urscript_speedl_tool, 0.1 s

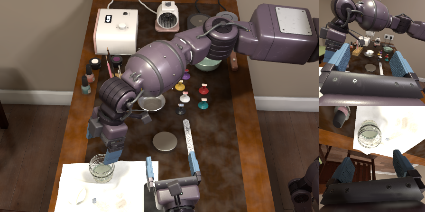R -130 911 694, -26 95 -16, 54 1 -84, 88. L 44 835 593, -17 -25 95, 98 2 18, 92. Camera 1047, 2 73 68, 100 -2 0

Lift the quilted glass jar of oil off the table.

speedl(in_tool([0.019, 0.003, 0.065, 0.00, 0.00, 0.00]), a=5) # right
rq_move(15) # right
speedl(in_tool([0.000, 0.000, 0.001, 0.00, 0.00, 0.00]), a=5) # left
rq_move(6) # left
